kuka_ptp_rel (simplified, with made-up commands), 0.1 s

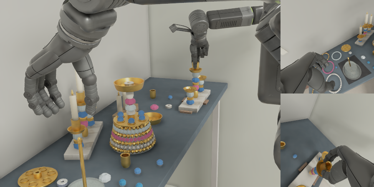R joints 44 81 -50 111 46 -96 105, 382 -519 173, 1 0 -100, 21 -98 0, 21, tips 15 28 124, 24 64 125, 6 66 125, -10 43 55, -22 41 51. L joints 48 117 -43 120 113 -49 13, 327 434 337, 0 -20 -98, -100 0 -1, 47, tips 15 -16 124, 21 -78 126, 4 -78 125, -12 -78 122, -27 -80 109. Torso joints 365. Base. Camera 13 841 518, 40 -86 -32, -91 -41 -5

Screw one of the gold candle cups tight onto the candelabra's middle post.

R: PTP_REL {A1 0.26, A2 -0.95, A3 0.19, A4 -0.69, A5 -0.18, A6 -1.60, A7 1.33}
R: GRIP(6.4)
L: PTP_REL {A1 0.05, A2 0.05, A3 -0.05, A4 0.03, A5 0.03, A6 0.02, A7 -0.03}
L: GRIP(47.7)
